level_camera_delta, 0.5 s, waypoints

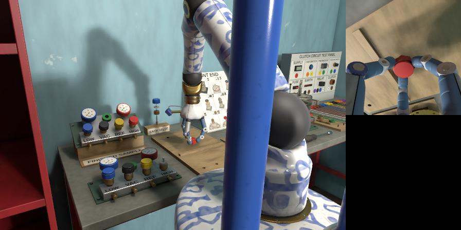R 72 373 914, 1 100 0, 43 0 90, 30, tips 0 -23 146, 21 12 146, -19 10 146. Base. Camera 407, 0 29 96, 100 1 0

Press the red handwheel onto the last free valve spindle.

R457460414501566500485t500516493i478487488m522488488 B500500500
